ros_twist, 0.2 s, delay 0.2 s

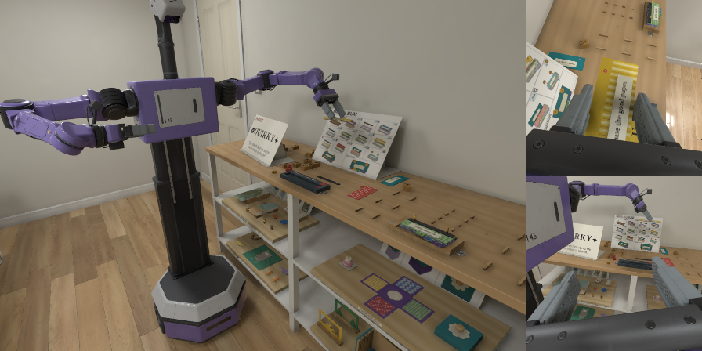R 372 -202 327, -18 98 -7, 95 19 23, 94. L 475 563 293, 69 1 -72, 1 -100 0, 55. Base. Camera 1365 -386 505, -79 50 -35, 55 84 -5

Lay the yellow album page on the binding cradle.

right_twist: {linear: {x: 0.000, y: 0.000, z: 0.000}, angular: {x: 0.00, y: 0.00, z: 0.00}}
right_gripper: {position: 0.094}
left_twist: {linear: {x: 0.000, y: -0.003, z: -0.002}, angular: {x: 0.00, y: 0.00, z: 0.00}}
left_gripper: {position: 0.045}
cmd_vel: {linear: {x: 0.284, y: 0.000}, angular: {z: 0.00}}
